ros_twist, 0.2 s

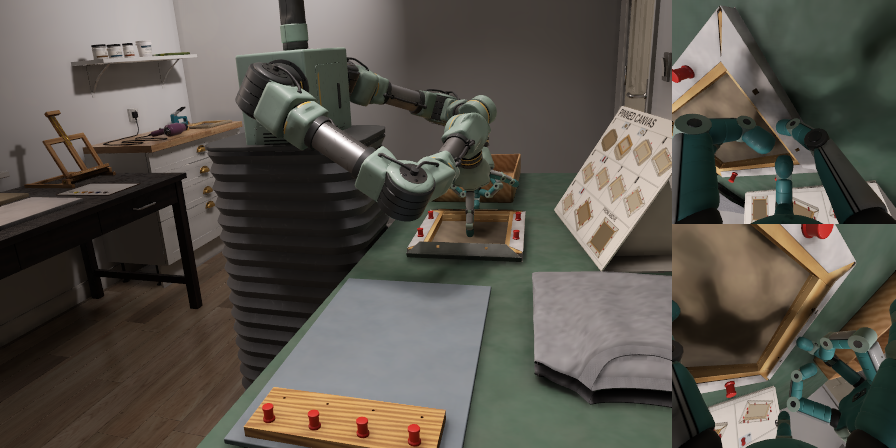R 423 111 56, 0 53 -85, -2 85 53, 142, tips 0 -108 127, 96 55 128, -95 55 129. L 420 163 39, 1 -26 -96, -3 96 -26, 10, tips 0 -2 146, 17 -9 108, -16 -9 109. Base. Camera 604 -1254 441, -36 88 -29, 93 36 -8

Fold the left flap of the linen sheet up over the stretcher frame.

right_twist: {linear: {x: 0.000, y: 0.000, z: 0.000}, angular: {x: 0.00, y: 0.00, z: 0.00}}
right_gripper: {position: 0.142}
right_thumb: {thumb_x: 0.000, thumb_y: 0.000, thumb_z: 0.000}
right_index: {index_x: 0.000, index_y: 0.000, index_z: 0.000}
right_middle: {middle_x: 0.000, middle_y: 0.000, middle_z: 0.000}
left_twist: {linear: {x: 0.000, y: -0.021, z: -0.024}, angular: {x: 0.00, y: 0.00, z: 0.00}}
left_gripper: {position: 0.010}
left_thumb: {thumb_x: 0.000, thumb_y: 0.006, thumb_z: 0.003}
left_index: {index_x: 0.000, index_y: 0.000, index_z: 0.000}
left_middle: {middle_x: 0.000, middle_y: 0.000, middle_z: 0.000}
cmd_vel: {linear: {x: 0.000, y: 0.000}, angular: {z: 0.00}}
